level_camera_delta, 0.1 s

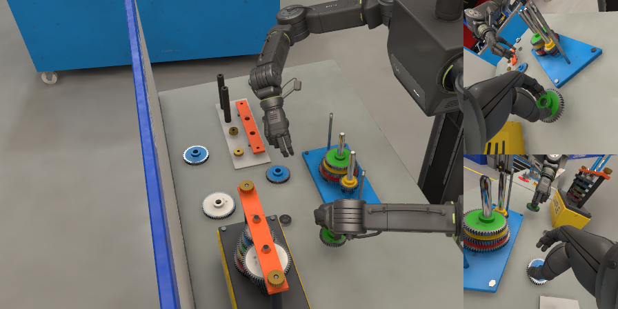R 84 953 1000, 28 96 -9, -8 -7 -99, 40, tips 12 13 104, 20 65 105, 5 66 105, -8 34 54, -19 34 49. L 169 980 726, 0 100 0, 20 0 -98, 22, tips 12 -21 105, 20 -56 105, 5 -56 105, -8 -34 49, -18 -33 44. Base. Camera 1047, -6 70 72, 100 8 0

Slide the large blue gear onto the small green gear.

R441510517503523507499t500500500i500500500m500500500r500500500l500500500 L495445536500500500485t502482494i498509497m500508497r500499498l500499499 B500500500
